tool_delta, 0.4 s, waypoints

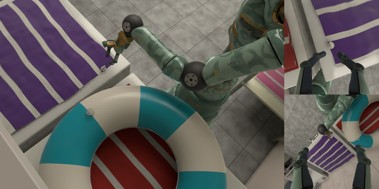R 23 274 399, 0 100 0, -2 0 -100, 83, tips 0 -50 96, 0 49 97. L -59 663 426, -46 87 -18, -37 -1 93, 20, tips 0 16 97, 0 -15 97. Camera 724, 9 91 40, 100 -10 0

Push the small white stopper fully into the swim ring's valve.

R500500500500500500500 L500500504501501499501t500500500i500500500
